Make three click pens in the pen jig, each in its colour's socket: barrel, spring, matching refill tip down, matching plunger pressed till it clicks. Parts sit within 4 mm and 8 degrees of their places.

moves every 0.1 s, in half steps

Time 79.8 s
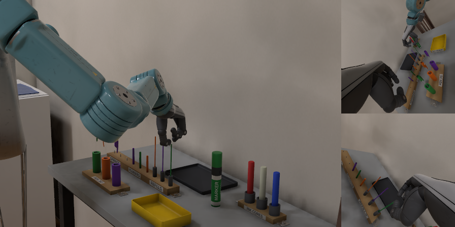C515 R502619609505599509558490581004t517533606i518561608m507543574e473571513 L439600654510599500401510505005t518468606i518439608m507456573e347551693

R502520499 L454480577500526500500
R500508500 L457482570500524500500
L466484554500518500500
L478488538500512500500
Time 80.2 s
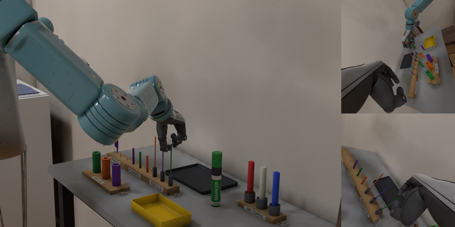C515 R502621609506599509558489581004t517533606i518561608m507543574e472571514 L430596668511599498403511521005t518468606i518439608m507457573e334539695

L489496518
hold
Lm499500501
L500500500
hold
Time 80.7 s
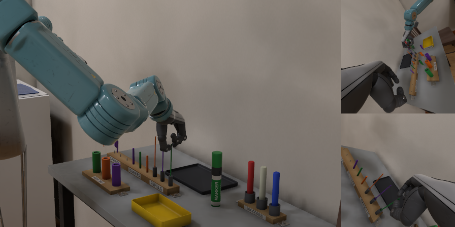C515 R502621609506599509558489581004t517533606i518561608m507543574e472572514 L429595670511599498404511524005t518468606i518439608m506457574e332537695

L500500500500502500500
hold
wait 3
R499502498t500503500i500497500
Rt501505500i501495500
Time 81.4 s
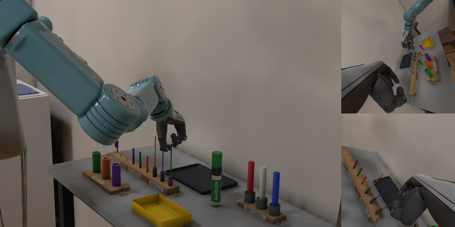C515 R502621609506599509558489581003t517534606i518560608m507543574e472572513 L429595670511599498404511525005t518468606i518439608m506457574e332537695

R499500498i501495500
R502498499t500502500i500495500e506494499
R502496499t500501500i501495500
Rt500501500i501495500
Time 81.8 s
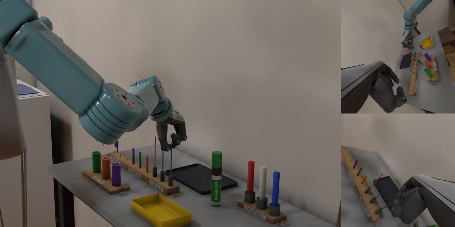C515 R502621609506599509558489581000t518538606i519554608m507543574e472571513 L429595670511599498404511525005t518468606i518439608m506457574e332537695

R500496500t500502500
Rt500500499i500499499m500500499
Rt500501498i500498498m500500497
hold
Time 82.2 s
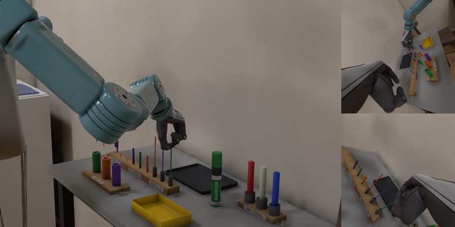C515 R502621609506599509558489581000t518537606i519552608m507544573e473571513 L429595670511599498404511525005t518468606i518439608m506457574e332537695

Rt500504498i500496498m500500497
Rt501504499m500500497
R500490500m500500497
R500472500m500500497
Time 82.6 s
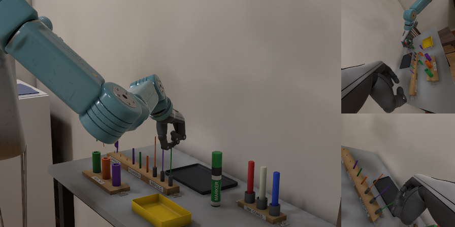C515 R502620609506599509558489581000t518538606i519552608m507544569e473571513 L429595670511599498404511525005t518468606i518439608m506457574e332537695

R497454502m500500497
R490442506500498500500m500500497
R472436516500492500500
R449434531500486500500
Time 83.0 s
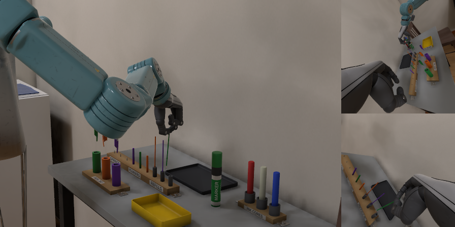C515 R500609610506599509557489582000t518538606i519552608m507544566e475568513 L429595670511599498404511525005t518468606i518439608m506457574e332537695

R431434540500482500500
R424432544500480500500m500501499
R424434544498480501500
R424436544498480501500e515484554
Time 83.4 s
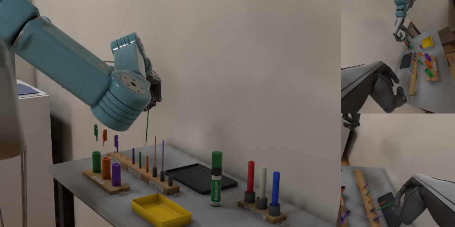C515 R484595619505599509545489589000t518538606i519552608m507545565e477566521 L429595670511599498404511525005t518468606i518439608m506457574e332537695

R425444543500482500500
R427456542500486500500
R429472541500490500500
R434484538500494500500
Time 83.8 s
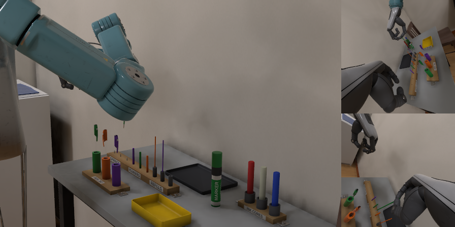C515 R469586627504599510536489593000t518538606i519552608m507545565e478565533 L429595670511599498404511525005t518468606i518439608m506457574e332538695

R441494534
R444498532
R446502531
R446502531
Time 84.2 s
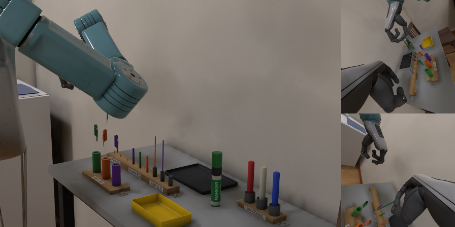C515 R459585633504599510534490593000t518538606i519552608m507545565e474566544 L429595670511599498404511525005t518468606i518439608m506457574e332537695

R451502528
R458502524
R470502517
R483500507
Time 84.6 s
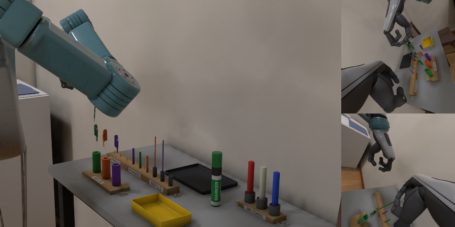C515 R448586639504599510535490593000t518538606i519552608m507545565e470568551 L429595670511599498404511525005t518468606i518439608m506457574e332537695

hold
R500500500
hold
hold
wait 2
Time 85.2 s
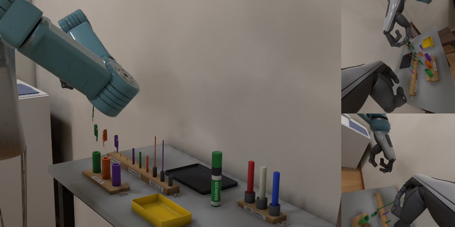C515 R448586639504599510535490593000t518538606i519552608m507545565e469568551 L429595670511599498404511525005t518468606i518439608m506457574e332537695

R500500500500500496500
R498502501500500491500
R496502500498500488500
R497500499499500489500
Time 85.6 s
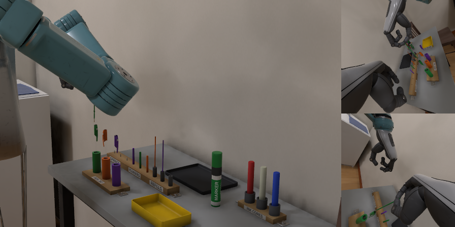C515 R448586639510599509534488593000t518538606i519552608m507545565e469567552 L429595670511599498404511525005t518468606i518439608m506457574e332537695

R500500500499500494500
hold
hold
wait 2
R500510500
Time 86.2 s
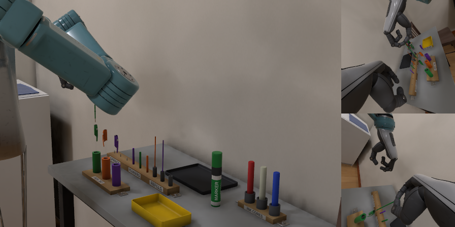C515 R448586639512599509534488593000t518538606i519552608m507545565e469567553 L429595670511599498404511525005t518468606i518439608m506457574e332537695

R500520500499500498500e501502493
R500532500e500506491
R500536500
R500548500
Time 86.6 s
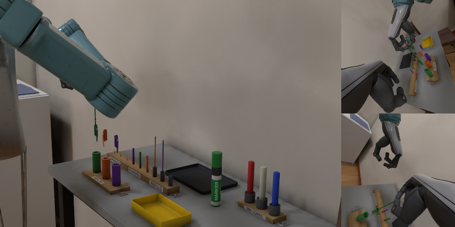C515 R448593639513599508534488593000t518538606i519552608m507545565e469569551 L429595670511599498404511525005t518468606i518439608m506457574e332538695

R500554500
R500560500
R500560500
R500558500
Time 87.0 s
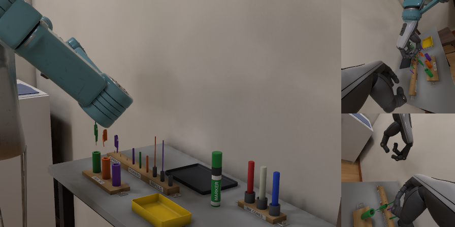C515 R448605639513599508534488593000t518538606i519552608m507545565e466573548 L429595670511599498404511525005t518468606i518439608m506457574e332537695

R499550498
R500540500
R500530500
R500516500
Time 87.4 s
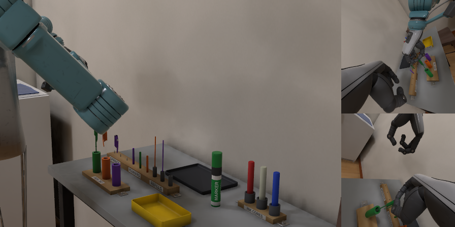C515 R448612639513599508534488593000t518538606i519552608m507545565e464576546 L429595670511599498404511525005t518468606i518439608m506457574e332537695

hold
hold
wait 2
R500502500t500503499i500498499
Rt500501500i500499500
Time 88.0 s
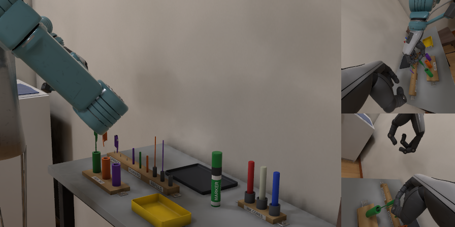C515 R448613639513599508534488593000t518538606i519552608m507545565e464576546 L429595670511599498404511525005t518468606i518439608m506457574e332537695

R500504500t500499500i500501500
Rt500498500
R500500500t500498500i500502500
R500496500t500497500i499503500
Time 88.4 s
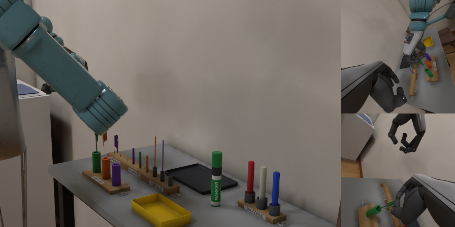C515 R448613639512599508534488593000t518536606i519553608m507545565e463576545 L429595670511599498404511525005t518468606i518439608m506457574e332537695

Rt500494501i499507499m500500502e507494501
Rt500496500i499507500m500499505
Rt500499500m500500504
Ri500502500m499500506
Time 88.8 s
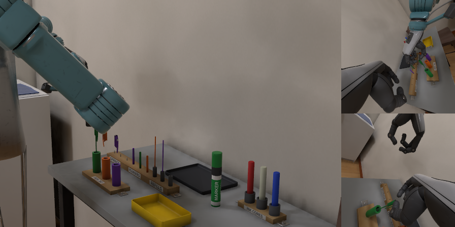C515 R448613639513599508534488593005t517532607i518560608m507544569e464576546 L429595670511599498404511525005t518468606i518439608m506457574e332538695

Rm499500505
R503490501m500499504
R508474498500502500500m500500502
R532470491501508502500m500500501
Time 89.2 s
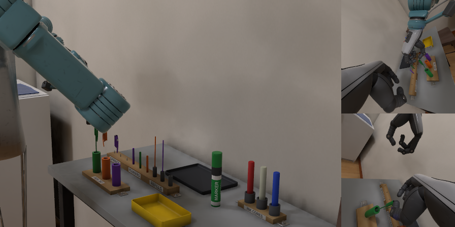C515 R448611639512599508534488593005t517533607i518561608m506543574e465575546 L429595670511599498404511525005t518468606i518439608m506457574e332537695

R564480479503516505500
R592494471502524508500
R603500467503526510500
R603504467502526508500e525484456
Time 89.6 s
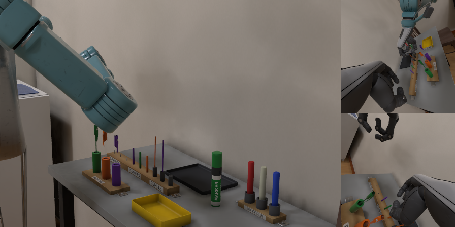C515 R465608634509599508548489587005t517533607i518561608m506544574e469573538 L429595670511599498404511525005t518468606i518439608m506457574e332537695

R603508467501522506500
R599516469502516503500
R595528469502508503500
R574538476501504502500
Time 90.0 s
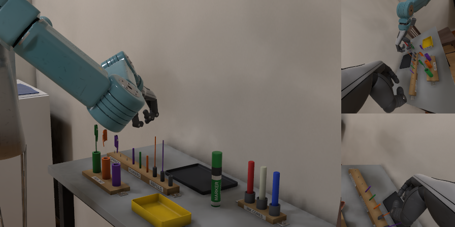C515 R485611627506599509558490581005t517533607i518561608m506544574e474570530 L429595670511599498404511525005t518468606i518439608m506457574e332537695

R543542487
R516542496
R502536499
R498526501
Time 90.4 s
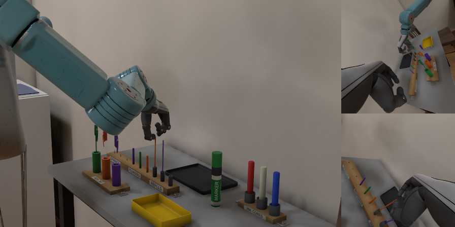C515 R491620626506599509559490580005t517533607i518561608m506544574e473571528 L429595670511599498404511525005t518468606i518439608m506457574e332537695

hold
R500504500
hold
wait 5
Rt500503500i500497500
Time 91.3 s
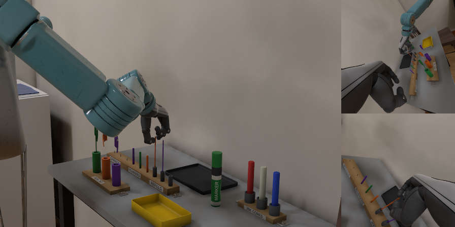C515 R491621626506599509559490580005t517533607i518561608m506544574e472572528 L429595670511599498404511525005t518468606i518439608m506457574e332537695

Rt500505500i500495500
R500498500
Ri501495500
R502496499i501495500
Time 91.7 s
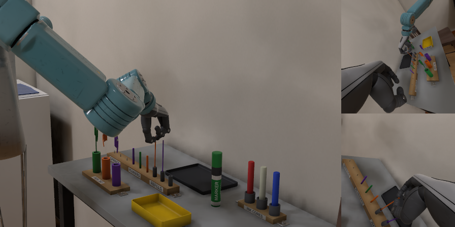C515 R491621626506599509559490580000t518537607i519555608m506543574e472572528 L429595670511599498404511525005t518468606i518439608m506457574e332537695

Rt500501500i501495500
R500498500t500502500
Rt500500499i500498499
Rt500502497i500497497m500500498
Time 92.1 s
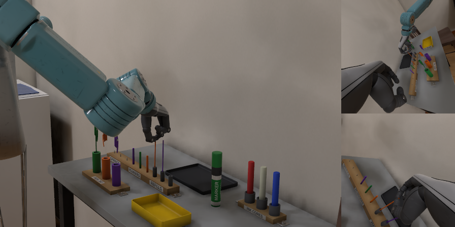C515 R491621625506599509559490580000t517537607i519552608m506544574e472572528 L429595670511599498404511525005t518468606i518439608m506457574e332537695

Rm500500497
Rt501504498i501496498m500500497
Rm500500497
R500490500m500500497
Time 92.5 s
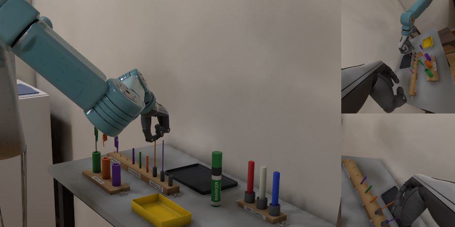C515 R491621625506599509559490580000t517538606i520551607m506544570e472572528 L429595670511599498404511525005t518468606i518439608m506457574e332537695

R500470500i500497499m500500497
R498450501m500500497e518480499
R491438500500498500500
R476428502500494500500m500500497
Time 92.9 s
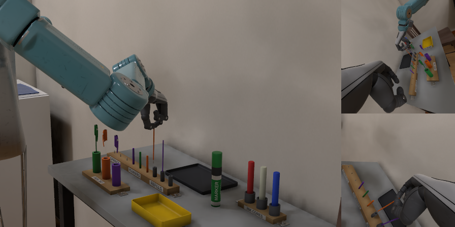C515 R490610626506599509558489581000t518538606i519551608m506544567e475569528 L429595670511599498404511525005t518468606i518439608m506457574e332537695

R454420501500490500500
R439412502500488500500
R434412501498486501500
R430422503498486501500
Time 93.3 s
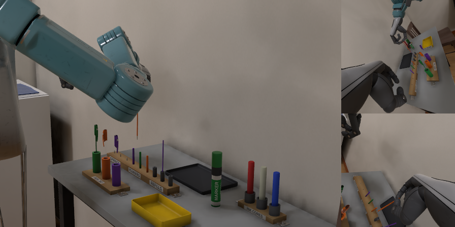C515 R477592626505599509550489586000t518538606i519551608m506544565e478565530 L429595670511599498404511525005t518468606i518439608m506457574e332537695

R426440503499490498500e508484530
R424462504500494500500
R429480504500496500500
R436492502
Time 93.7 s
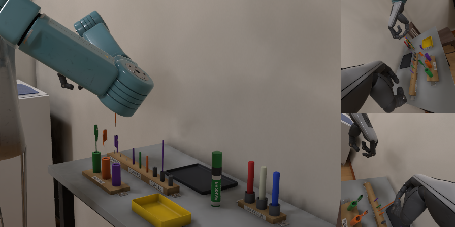C515 R462585626505599510547489588000t518538606i519551608m506544565e478564536 L429595670511599498404511525005t518468606i518439608m506457574e332537695

R445500501
R463502503
R483502503498500501500
hold
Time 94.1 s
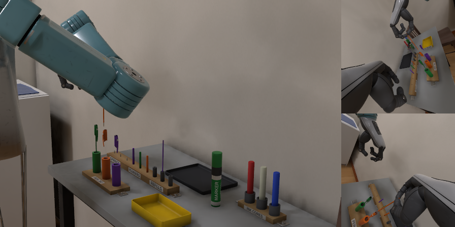C515 R456585627505599509547490588000t518538606i519551608m506544565e476566540 L429595670511599498404511525005t518468606i518439608m506457574e332537695

R502500499
hold
hold
R500500500
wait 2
R501504502501500497500
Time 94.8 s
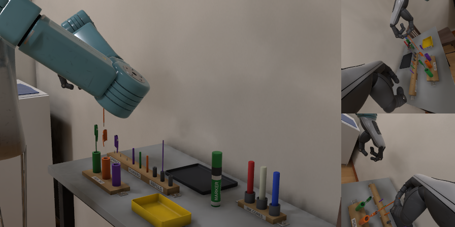C515 R456585627505599509547490588000t518538606i519551608m506544565e476565540 L429595670511599498404511525005t518468606i518439608m506457574e332537695

R502508503
R501516502
R501524502499500498500
R502534499
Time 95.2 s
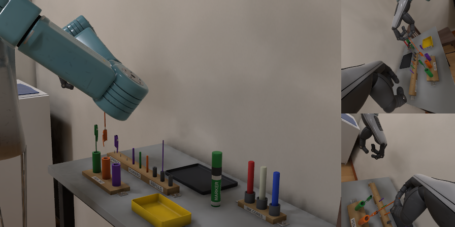C515 R456588627507599509547489588000t518538606i519551608m506544565e475567540 L429595670511599498404511525005t518468606i518439608m506457574e332537695

R500542500
R500550500
R500554500t501503500i501496498m500501500
R499558498
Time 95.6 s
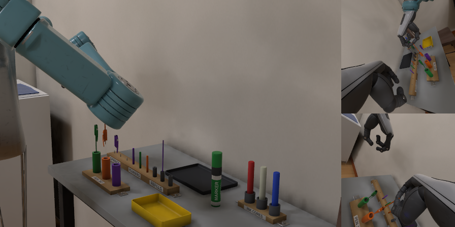C515 R456600627507599509546489588000t518538606i519551608m506544565e472570537 L429595670511599498404511525005t518468606i518439608m506457574e332537695

R499558498e490514483
R500552500
R500546500
R500538500
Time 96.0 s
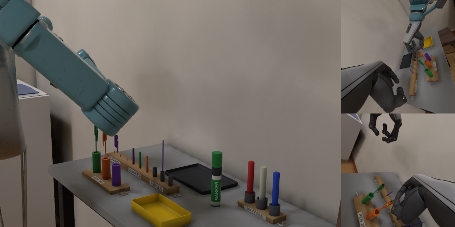C515 R456610627507599509546489588000t518538607i520551608m506545565e470573534 L429595670511599498404511525005t518468606i518439608m506457574e332537695

R500528500
R500516500
hold
hold
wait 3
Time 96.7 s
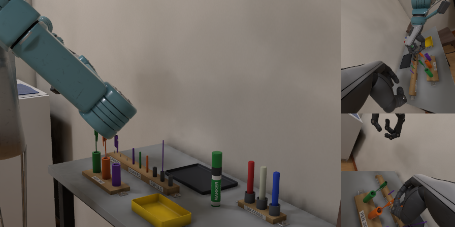C515 R456613627507599509546489588000t518538607i520551608m506545565e469575533 L429595670511599498404511525005t518468606i518439608m506457574e332537695

R502498499
hold
hold
hold
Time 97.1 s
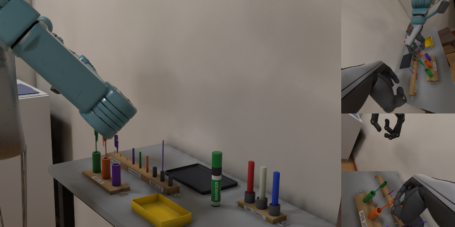C515 R456613627507599509546489588000t518538607i520551608m506545565e469574533 L429595670511599498404511525005t518468606i518439608m506457574e332537695

hold
hold
Rt500502499i500499499
R501502502t500501500i500499500
Rt500499500i500501500
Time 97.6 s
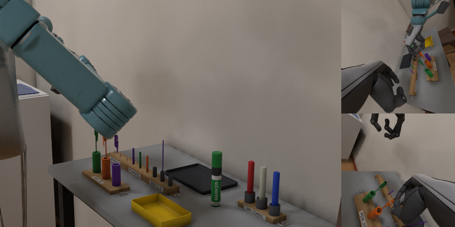C515 R457613627507599509546489588000t518537607i519552608m506545565e469575533 L429595670511599498404511525005t518468606i518439608m506457574e332537695

R500502500t500498500i500501500
Rt500497500i500502500
R500498500t500497500i500503500
Rt500494500i499508500m500499504
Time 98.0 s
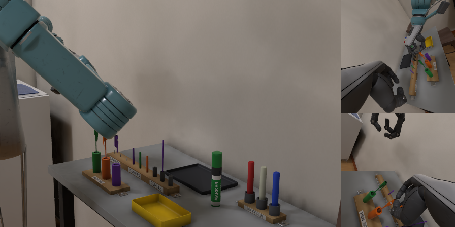C515 R457613627507599509546489588001t518534607i519555608m506545565e469575533 L429595670511599498404511525005t518468606i518439608m506457574e332537695

Rt500497499m500500506
Rt500500499m500499507
Rm500500505
Rt500501500m500500503
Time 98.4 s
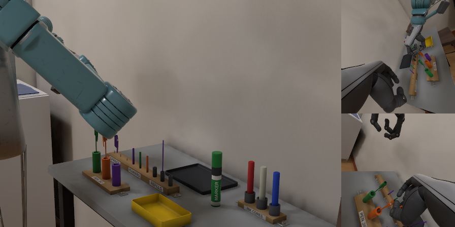C515 R457613627507599509546489588004t517533606i518561608m506544573e469574533 L429595670511599498404511525005t518468606i518439608m506457574e332537695

Rm500500502
hold
hold
R503482498
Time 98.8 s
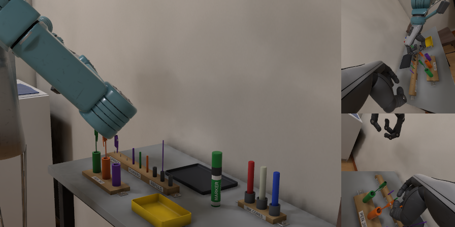C515 R457613627507599509546489588005t517533606i518561608m506543574e469574533 L429595670511599498404511525005t518468606i518439608m506457574e332537695

R511468496500502500500
R542472490501506502500
R573488483501510502500
R595496476501514502500
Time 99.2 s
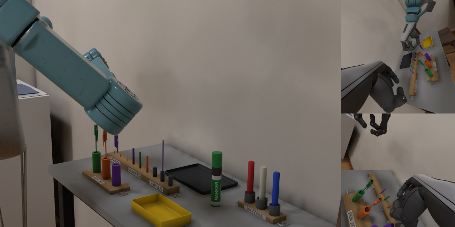C515 R467608624506599509551489585005t517533606i518561608m506543574e472572530 L429595670511599498404511525005t518468606i518439608m506457574e332537695

R601500475501514502500e526474465
R601506475501512502500e524474466
R597514477501510502500e517478469
R591524478500508500500e511484475
